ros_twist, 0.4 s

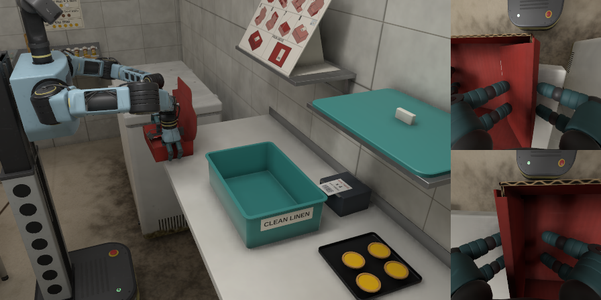R 442 -93 851, 0 -7 -100, -3 100 -7, 41, tips 19 -29 113, 19 29 113, -19 29 113, -19 -28 113. L 437 106 875, 1 -23 -97, -3 97 -23, 34, tips 19 21 109, 19 -29 113, -19 -28 112, -19 22 109. Base. Camera 209 -1389 1602, 29 83 -48, 94 -34 -1

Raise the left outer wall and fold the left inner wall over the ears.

right_twist: {linear: {x: 0.000, y: 0.000, z: 0.000}, angular: {x: 0.00, y: 0.00, z: 0.00}}
right_gripper: {position: 0.045}
right_thumb: {thumb_x: 0.000, thumb_y: 0.000, thumb_z: 0.000}
right_index: {index_x: 0.000, index_y: 0.000, index_z: 0.000}
right_middle: {middle_x: 0.000, middle_y: 0.000, middle_z: 0.000}
right_ring: {ring_x: 0.000, ring_y: 0.000, ring_z: 0.000}
left_twist: {linear: {x: 0.001, y: 0.013, z: -0.006}, angular: {x: 0.25, y: 0.00, z: 0.00}}
left_gripper: {position: 0.031}
left_thumb: {thumb_x: 0.000, thumb_y: 0.003, thumb_z: 0.001}
left_index: {index_x: 0.000, index_y: 0.000, index_z: 0.000}
left_middle: {middle_x: 0.000, middle_y: 0.000, middle_z: 0.000}
left_ring: {ring_x: 0.000, ring_y: -0.014, ring_z: 0.001}
cmd_vel: {linear: {x: 0.000, y: 0.000}, angular: {z: 0.000}}
